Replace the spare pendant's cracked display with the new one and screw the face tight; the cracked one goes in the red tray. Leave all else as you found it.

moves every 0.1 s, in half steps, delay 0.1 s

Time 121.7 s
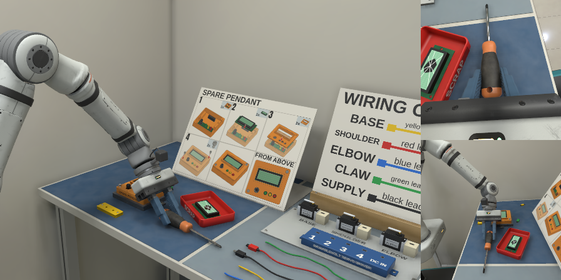C519 R483637497548576457433499425033e413529469

R513438503523508525500
R522410498535512536500
R527400495543514542500
R537400488549516545500
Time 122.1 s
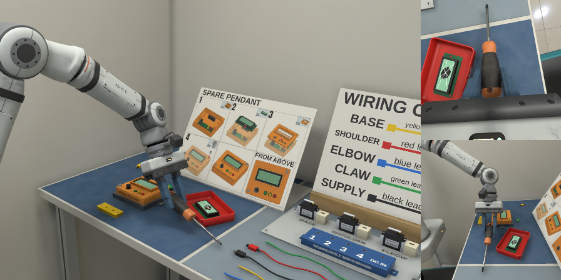C519 R488620497524594475427500431033e412524456

R543408480551516546500
R549422472553514544500
R553432461554514543500
R554446449556516542500
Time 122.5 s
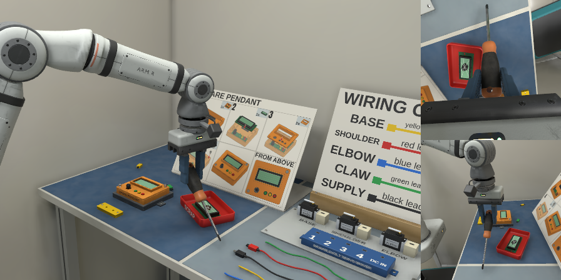C519 R498603491490599513420500440033e420525446

R555458444556516539500
R552474438554514536500
R548488436551514533500
R536502446542512525500
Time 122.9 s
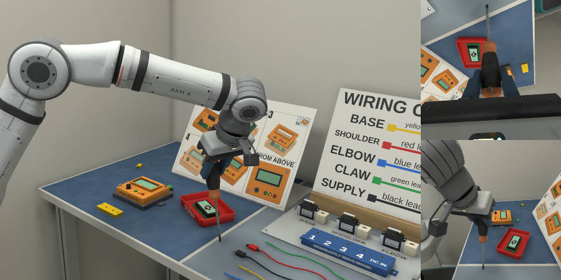C519 R509596478469579552414500449033e436532436

R523514462530508517500
R510520481515504508500
R503520495
R498512501
